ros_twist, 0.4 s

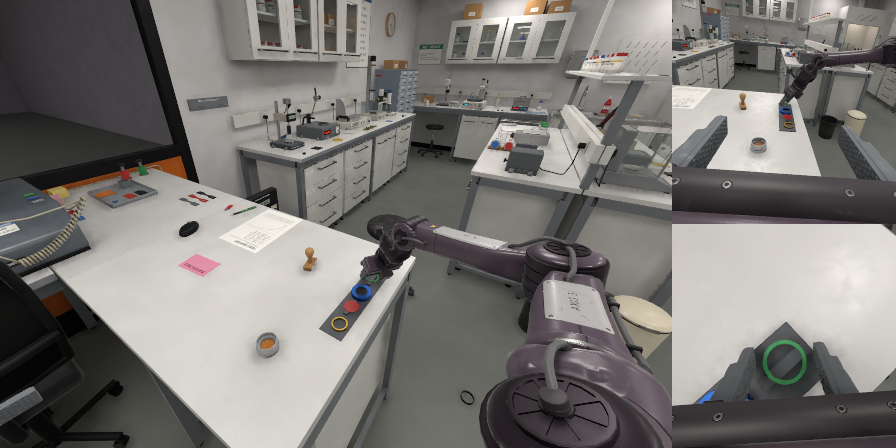R 563 -573 25, 49 -18 -85, -35 -94 0, 57. L 414 99 278, 25 -97 -7, -97 -25 2, 110. Base. Camera 124 -59 605, 66 -55 -51, -64 -77 0

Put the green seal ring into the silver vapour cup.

right_twist: {linear: {x: -0.001, y: 0.001, z: -0.001}, angular: {x: 0.00, y: 0.00, z: 0.00}}
right_gripper: {position: 0.040}
left_twist: {linear: {x: 0.000, y: 0.000, z: 0.000}, angular: {x: 0.00, y: 0.00, z: 0.00}}
left_gripper: {position: 0.110}
cmd_vel: {linear: {x: 0.000, y: 0.000}, angular: {z: 0.000}}
